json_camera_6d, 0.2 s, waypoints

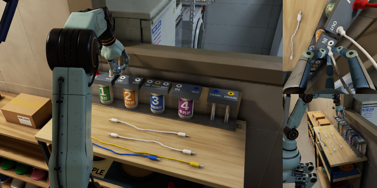R -93 -110 1064, 21 61 76, 30 -78 55, 9, tips 0 -11 145, 11 7 145, -12 7 146. Base. Camera 718, -5 -82 -57
{"arm": {"position": [-0.093, -0.110, 1.064], "rotation": [-0.929, -0.115, 0.352, 0.304, -0.781, 0.546], "gripper": 0.009, "thumb": [0.000, -0.011, 0.145], "index": [0.011, 0.007, 0.145], "middle": [-0.012, 0.007, 0.146]}, "base": [0.000, 0.000, 0.000]}

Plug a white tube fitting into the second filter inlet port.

{"arm": {"position": [-0.090, -0.114, 1.078], "rotation": [-0.929, -0.114, 0.353, 0.301, -0.788, 0.537], "gripper": 0.000, "thumb": [0.000, 0.005, 0.137], "index": [-0.011, -0.004, 0.131], "middle": [0.011, -0.005, 0.131]}, "base": [0.000, 0.000, 0.000]}
